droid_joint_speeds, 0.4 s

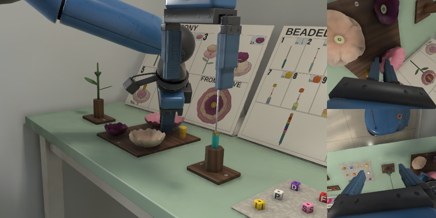R joints -15 -3 116 0 -113 15, 394 -133 191, 0 0 -100, 0 100 0, 94. L joints -27 22 49 -33 -69 3, 557 102 34, 30 42 -86, 50 70 51, 16. Torso joints 803. Base. Camera 25 -468 265, 65 72 -25, 74 -67 3

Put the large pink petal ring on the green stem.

[0.00, 0.00, 0.01, 0.00, 0.00, 0.00, 0.00, 0.00, -0.01, 0.01, 0.00, 0.00, 0.00, 0.89, 0.000, 0.000, 0.000, 0.000]
